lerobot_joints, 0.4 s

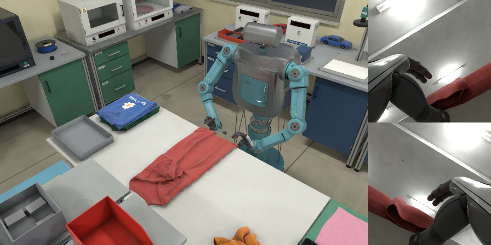R joints 38 25 -94 69 -105 -94 143, 485 -104 7, 97 26 4, -4 -1 100, 75, tips 15 2 124, 21 93 126, 4 92 126. L joints 33 25 -85 70 -112 -89 145, 486 104 7, 96 -27 4, 4 -1 -100, 74, tips 15 -2 124, 21 -92 125, 4 -92 125. Torso joints 250. Base. Camera 1644 879 1204, -56 -57 -60, -69 72 -4
{"right_j1.pos": 38.3, "right_j2.pos": 24.9, "right_j3.pos": -93.5, "right_j4.pos": 69.5, "right_j5.pos": -105.5, "right_j6.pos": -93.7, "right_j7.pos": 142.8, "right_grip.pos": 79, "right_thumb_x.pos": 15.1, "right_thumb_y.pos": 1.7, "right_thumb_z.pos": 124.4, "right_index_x.pos": 21.0, "right_index_y.pos": 92.8, "right_index_z.pos": 125.6, "right_middle_x.pos": 3.7, "right_middle_y.pos": 91.5, "right_middle_z.pos": 125.6, "left_j1.pos": 33.5, "left_j2.pos": 25.2, "left_j3.pos": -84.6, "left_j4.pos": 69.7, "left_j5.pos": -112.2, "left_j6.pos": -88.6, "left_j7.pos": 144.8, "left_grip.pos": 78, "left_thumb_x.pos": 15.2, "left_thumb_y.pos": -2.5, "left_thumb_z.pos": 124.1, "left_index_x.pos": 21.1, "left_index_y.pos": -91.7, "left_index_z.pos": 125.4, "left_middle_x.pos": 4.4, "left_middle_y.pos": -92.1, "left_middle_z.pos": 125.3, "t1.pos": 249.9, "forward.pos": 0.0, "left.pos": 0.0, "turn_left.pos": 0.0}

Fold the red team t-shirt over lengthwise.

{"right_j1.pos": 37.8, "right_j2.pos": 28.1, "right_j3.pos": -93.8, "right_j4.pos": 76.7, "right_j5.pos": -104.7, "right_j6.pos": -91.4, "right_j7.pos": 138.7, "right_grip.pos": 65, "right_thumb_x.pos": 15.2, "right_thumb_y.pos": 9.0, "right_thumb_z.pos": 124.4, "right_index_x.pos": 20.9, "right_index_y.pos": 86.8, "right_index_z.pos": 125.6, "right_middle_x.pos": 3.8, "right_middle_y.pos": 84.0, "right_middle_z.pos": 125.6, "left_j1.pos": 32.4, "left_j2.pos": 28.2, "left_j3.pos": -84.5, "left_j4.pos": 76.7, "left_j5.pos": -111.0, "left_j6.pos": -86.2, "left_j7.pos": 140.9, "left_grip.pos": 62, "left_thumb_x.pos": 15.2, "left_thumb_y.pos": -9.7, "left_thumb_z.pos": 124.1, "left_index_x.pos": 21.1, "left_index_y.pos": -84.1, "left_index_z.pos": 125.4, "left_middle_x.pos": 4.4, "left_middle_y.pos": -84.5, "left_middle_z.pos": 125.3, "t1.pos": 250.0, "forward.pos": 0.1, "left.pos": 0.0, "turn_left.pos": 0.0}
